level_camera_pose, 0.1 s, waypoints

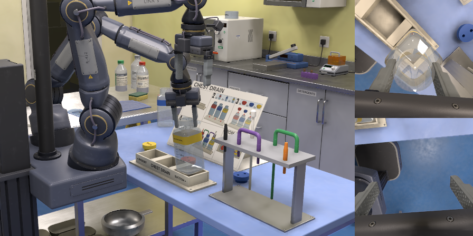R 45 264 1409, 0 100 0, 63 0 -78, 110. L 33 469 1663, 12 99 9, 97 -10 -20, 54. Base. Camera 1534, 0 26 97, 100 -1 0
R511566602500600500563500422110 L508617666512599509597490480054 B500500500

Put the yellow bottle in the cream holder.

L507618666512599508597490480048
